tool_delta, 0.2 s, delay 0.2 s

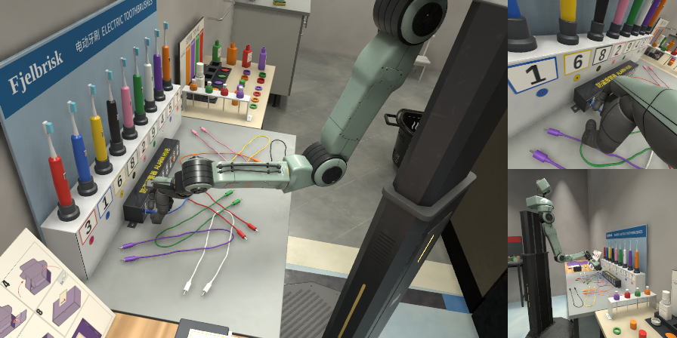R -206 772 761, -33 93 -18, -34 6 94, 11, tips 22 35 129, 23 79 130, 8 52 90, -13 48 80. Base. Camera 844, 7 60 80, 99 -11 0

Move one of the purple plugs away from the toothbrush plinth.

R528474546508505467501t500500500i500500500m500500499r500500500 B500500500
